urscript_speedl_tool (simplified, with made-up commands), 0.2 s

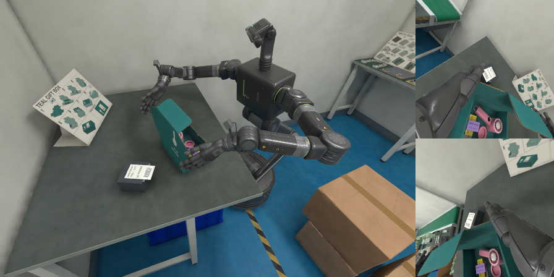R -238 538 829, 39 27 -88, -87 42 -26, 29, tips 56 104 74, 27 143 97, 4 154 102, -18 145 98, -40 123 86. L -47 540 550, -68 26 69, 56 -43 71, 29, tips 55 -104 74, 27 -144 97, 4 -153 103, -18 -144 97, -40 -123 85. Base. Camera 1569, 1 68 73, 100 -2 0

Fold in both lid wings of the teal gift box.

right: speedl(in_tool([-0.016, -0.056, 0.051, 0.00, 0.00, 0.00]), a=5)
right: rq_move(176)
right: set_thumb([0.000, 0.000, 0.000])
right: set_index([0.000, 0.000, 0.000])
right: set_middle([0.000, 0.000, 0.000])
right: set_ring([0.000, 0.000, 0.000])
right: set_little([0.000, 0.000, 0.000])
left: speedl(in_tool([-0.018, 0.065, 0.047, 0.00, 0.00, 0.00]), a=5)
left: rq_move(178)
left: set_thumb([0.000, 0.000, 0.000])
left: set_index([0.000, 0.000, 0.000])
left: set_middle([0.000, 0.000, 0.000])
left: set_ring([0.000, 0.000, 0.000])
left: set_little([0.000, 0.000, 0.000])
set_base([0.000, 0.000, 0.00])
